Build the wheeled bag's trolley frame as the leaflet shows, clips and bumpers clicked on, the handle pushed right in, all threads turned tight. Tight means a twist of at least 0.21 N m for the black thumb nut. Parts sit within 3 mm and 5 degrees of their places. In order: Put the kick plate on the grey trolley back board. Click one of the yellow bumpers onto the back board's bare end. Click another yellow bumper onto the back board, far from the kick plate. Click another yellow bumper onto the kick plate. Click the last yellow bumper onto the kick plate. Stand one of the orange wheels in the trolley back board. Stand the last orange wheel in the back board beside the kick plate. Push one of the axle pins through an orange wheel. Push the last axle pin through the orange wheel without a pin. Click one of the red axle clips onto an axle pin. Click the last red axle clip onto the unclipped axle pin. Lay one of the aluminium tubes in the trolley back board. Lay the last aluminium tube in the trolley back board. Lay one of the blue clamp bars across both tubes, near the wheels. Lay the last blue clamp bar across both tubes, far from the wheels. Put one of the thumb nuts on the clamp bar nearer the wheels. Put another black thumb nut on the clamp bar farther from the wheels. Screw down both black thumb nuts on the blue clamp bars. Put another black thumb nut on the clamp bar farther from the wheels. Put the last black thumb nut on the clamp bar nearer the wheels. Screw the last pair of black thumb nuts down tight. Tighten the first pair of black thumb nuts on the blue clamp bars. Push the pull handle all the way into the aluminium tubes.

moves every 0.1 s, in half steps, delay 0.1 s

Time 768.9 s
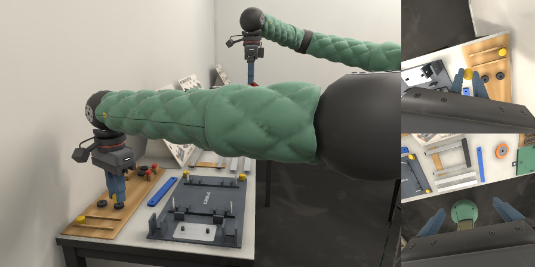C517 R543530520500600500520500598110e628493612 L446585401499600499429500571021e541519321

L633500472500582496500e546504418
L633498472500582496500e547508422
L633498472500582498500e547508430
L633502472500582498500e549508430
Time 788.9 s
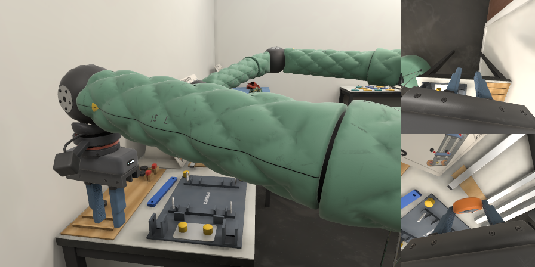C517 R497590485507600496555500583063e583512578 L454569355500600500407500536031e562523288

R461484378517484531500
R460486376515482531500
R461484378515482533500
R461482380513484533500e449482386
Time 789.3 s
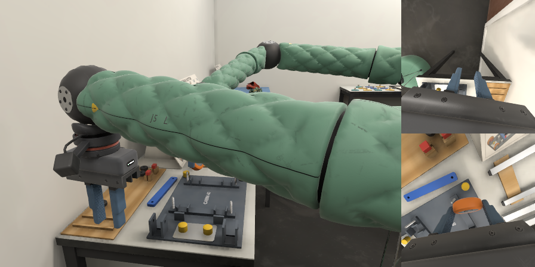C517 R488587459486599508545499589063e571505558 L454569355500600500407500536031e562523288

R460482376513482533500
R460482376513482533500
R460482376511482534500
R460480376509484534500
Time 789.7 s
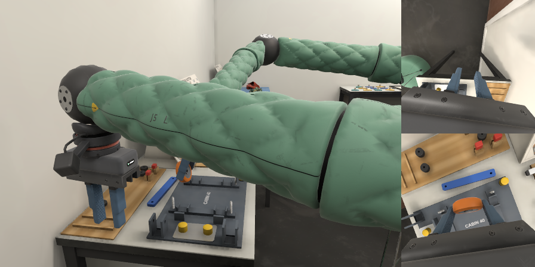C517 R480585433462591514533499594063e562500535 L454569355500600500407500536031e562522288

R461480378507484532500
R462480376507486530500
R467482381505490524500
R471486391503492516500
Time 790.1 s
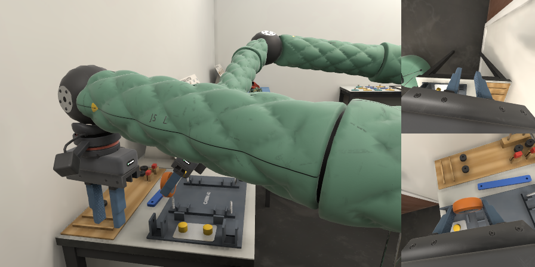C517 R472581407442580514523500597063e557498511 L454569355500600500407500536031e562522288

R479500423500494508500
R488512456500498504500
R495514486
hold
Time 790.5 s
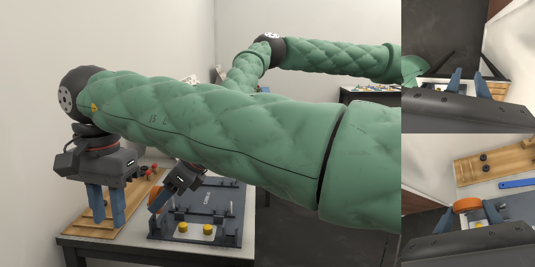C517 R467583392437577513520500598063e555501494 L454569355500600500407500536031e562522288

R502498502
hold
hold
hold
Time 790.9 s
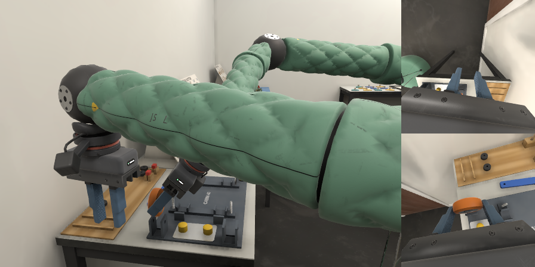C517 R467583392437577513520500598063e555502494 L454569355500600500407500536031e562522288

hold
R502496504
R502496506
R504496508 L504494504
R504496508 L504494506
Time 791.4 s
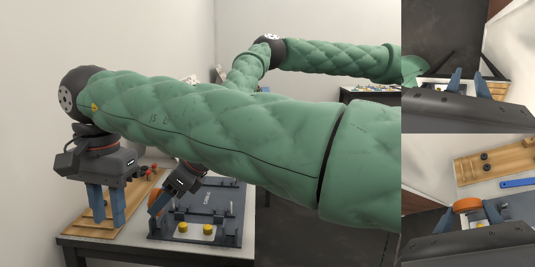C517 R467583392437577513520500598063e555502495 L454569355500600500407500536031e562522288

hold
hold
hold
hold
hold
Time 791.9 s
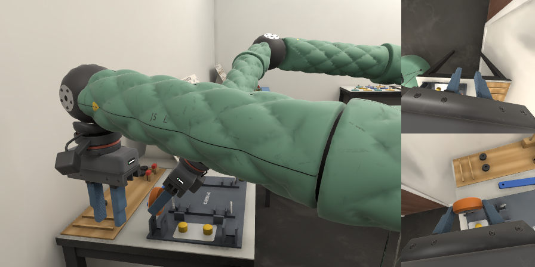C517 R468583393437577513520500598063e555501495 L454569356500600500407500536031e562522288

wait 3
R502498498
R500502496500498502500
R500504498
R502506502
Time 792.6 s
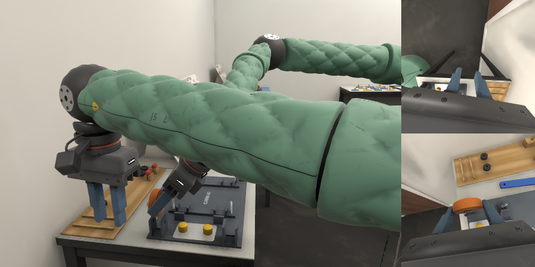C517 R467584392437576513520500598063e555502494 L454569356500600500407500536031e562522288

R502510502
R504514502
R504516500
R502516502
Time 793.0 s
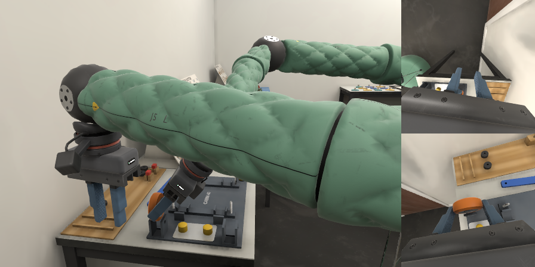C517 R467587392437576513520500598063e555503494 L454569356500600500407500536031e562522288

hold
R502498502
hold
hold
hold
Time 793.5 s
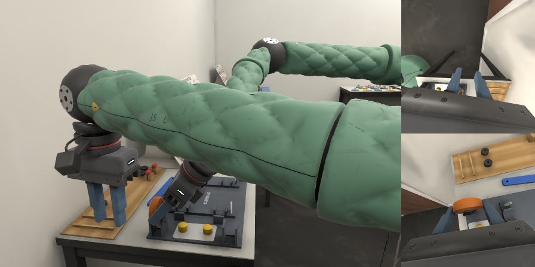C517 R467589392437576513520500598063e555505494 L454569356500600500407500536031e562522288

hold
R502496500
hold
R502496500
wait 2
R504510502
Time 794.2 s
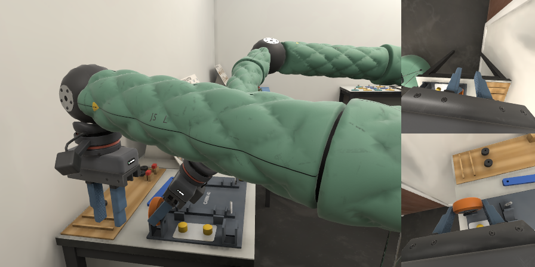C517 R467589392437576513520500598063e555505493 L454569356500600500407500536031e562522288

R504524502
R502530500
R502524500
R504516502
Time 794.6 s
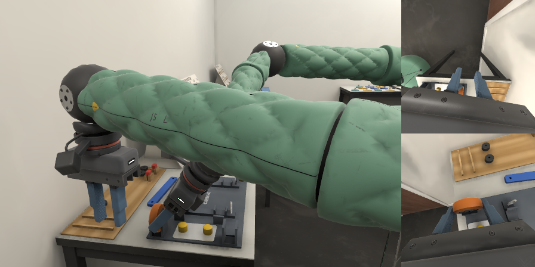C517 R467594392437576513520500598063e555507493 L454569356500600500407500536031e562522288

R504510502500500500513
hold
hold
hold
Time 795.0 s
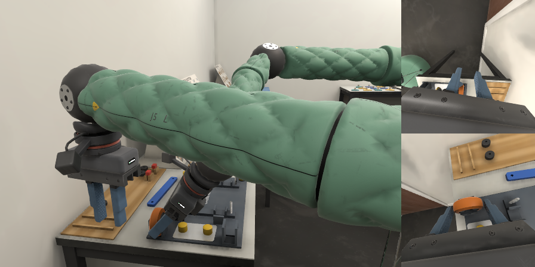C517 R467596392437576513520500598076e555509492 L454569356500600500407500536031e562522288

R502492502
R502468502
R502438504500502500497
R507406516500504498500
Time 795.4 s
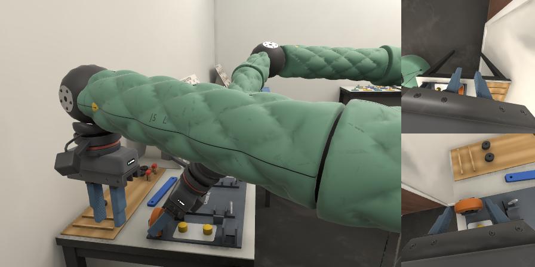C517 R467593392437576513520500598076e555508492 L454569356500600500407500536031e562522288

R512392536498508496500
R519410575496516490500
R527446613495524486500
R532478635493530482500
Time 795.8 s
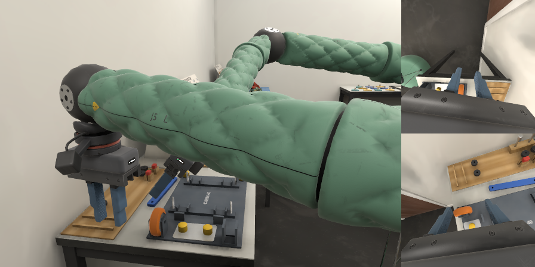C517 R470574402441579516527501596076e556496501 L454569356500600500407500536031e562522288

R536494641493536478500
R538502642491540476500
R540504640489542476500
R540504638487542479500
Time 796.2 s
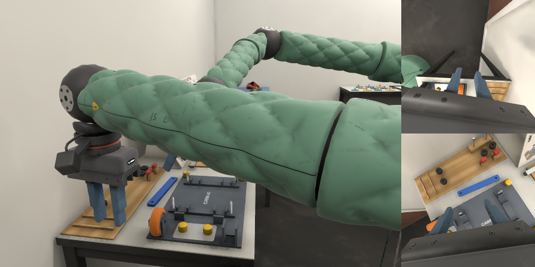C517 R477573434461589524554501584073e561494528 L454569356500600500407500536031e562522288

R540502636485542479500
R538502638483542481500
R536502637481540483500e536524598
R536502635481540483500
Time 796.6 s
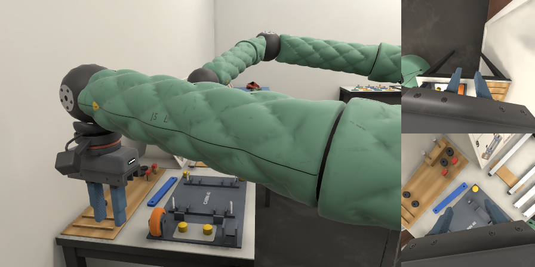C517 R485574461480595522576501566073e569497551 L454569356500600500407500536031e562522288

R536500633481542485500
R536500631479542487500
R536500633477540487500
R534500633477540489500
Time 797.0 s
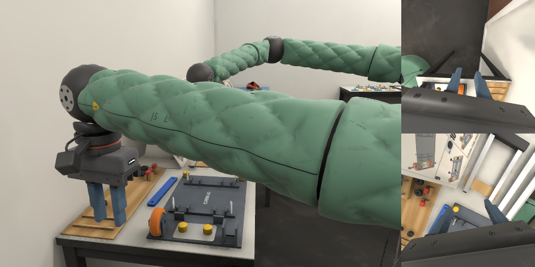C517 R491574485493599513590501544073e578500568 L454569356500600500407500536031e562522288

R534498633478542491500e570528589
R534498627476540493500e572528583
R532498629476540495500e578530581
R530496633476540497500
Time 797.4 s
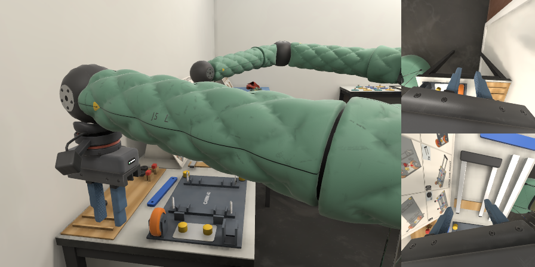C517 R498574515500600494599500513073e599506594 L454569356500600500407500536031e562523288

R530496629476540499500
R528496627476540501500
R528498633474540503500e589532562
R528498629476540505500e588526554
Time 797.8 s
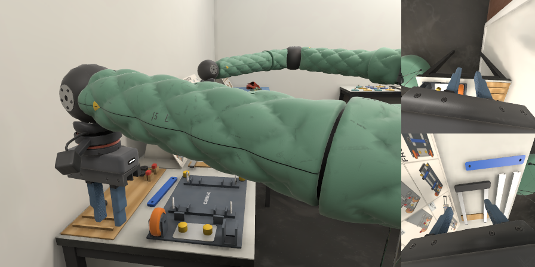C517 R503574538497598480599501488073e615511607 L454569356500600500407500536031e562523288

R526494633476542507500e586524548
R526496631476540507500
R524494631476540509500
R524498629478540511500
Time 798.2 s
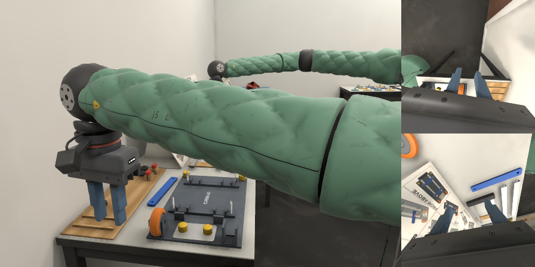C517 R508574568483592464590500456073e641517621 L454569356500600500407500536031e562523288

R520494633479542513500e579520527
R502492628479544517500e559518519
R475494619479546519500e530518509
R430506589483542519500e476522493
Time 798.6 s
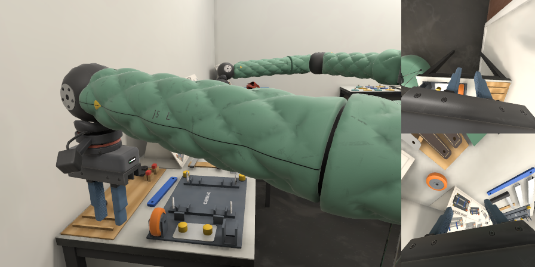C517 R508573595461583459572500430073e656521626 L454569356500600500407500536031e562522288

R398522551487536517500e433522481
R411560518491526512500
R450590506494518510500
R486584501
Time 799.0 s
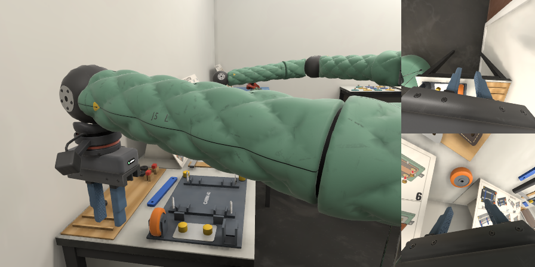C517 R492585603446575462557499418073e649526623 L454570356500600500407500537031e562523289

R498560496500504504500
R502530494
R502512494
hold
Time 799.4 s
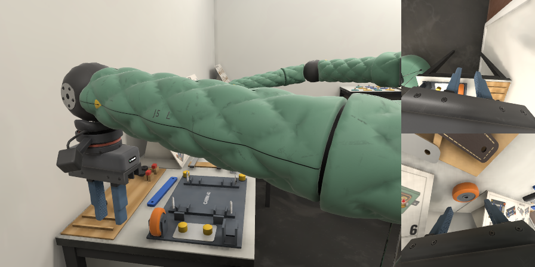C517 R492593603444574463555500417073e648530623 L454569356500600499407500536031e562523288

R500498498
hold
hold
hold
hold
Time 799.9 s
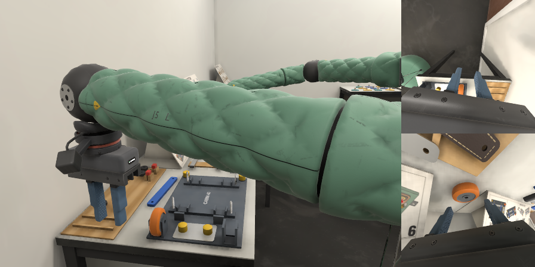C517 R491594603444574463555500417073e648530623 L454569356500600500407500536031e562523288

R502496496
R502496494
hold
hold
hold
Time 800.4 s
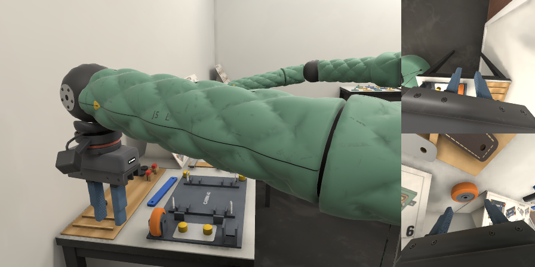C517 R491594602444574463555500417073e648530623 L454569356500600500407500536031e562523288

R502510498
R504524498
R504532498
R504528500
R502520498
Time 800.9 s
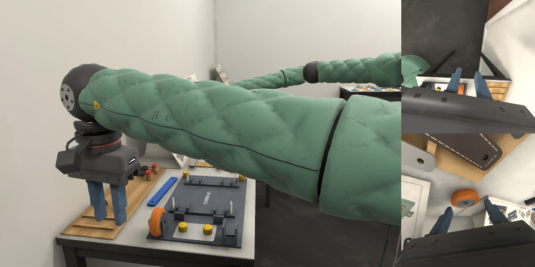C517 R492598602444575463555500417073e647532623 L454569356500600500407500536031e562523288

R502510498500500500460
R502500498500500500460
R502496500500500500460
R502496500500500500460
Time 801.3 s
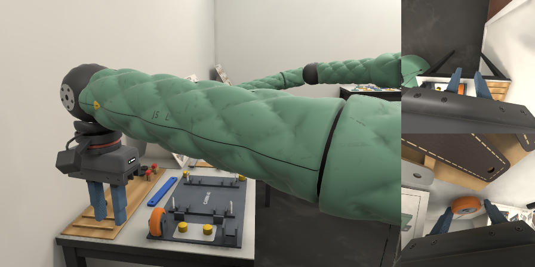C517 R492602602444574463556500417063e647533622 L454569356500600500407500536031e562523288

R502492498500500500490
R506470498502500500490
R518446495502498500490e500478502
R556442488504492496500
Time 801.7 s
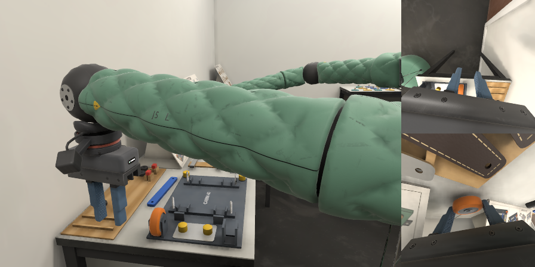C517 R492598602445575463556500417063e647532623 L454569356500600499407500536031e562523288

R593454472506484492500
R602472441511472485500
R584488408515462481500
R549496380519458479500e451488488
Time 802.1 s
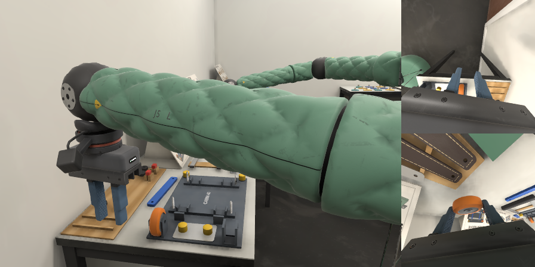C517 R509591594455580461567501426063e659527626 L455568356500600499407500536031e562523288

R522496369521456479500e421484479
R508494364523456481500e403480472
R506494366525458483500
R508490366525458487500
